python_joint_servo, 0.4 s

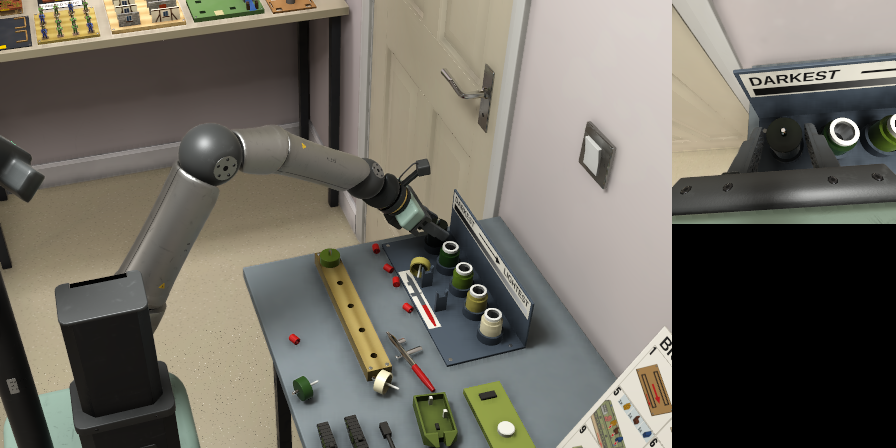R joints 70 29 -1 97 -54 16 67, 216 -660 64, 1 -72 -69, -100 -1 0, 47. Torso joints 336. Base. Camera -1084 -27 1241, 74 -24 -63, -30 -95 1
arm.servo_j([1.218, 0.502, -0.022, 1.700, -0.939, 0.276, 1.162])
arm.gripper.move(0.047)
torso.move(0.336)
base.move(0.000, 0.000, 0.000)

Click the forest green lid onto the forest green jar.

arm.servo_j([1.237, 0.496, 0.001, 1.693, -0.920, 0.292, 1.136])
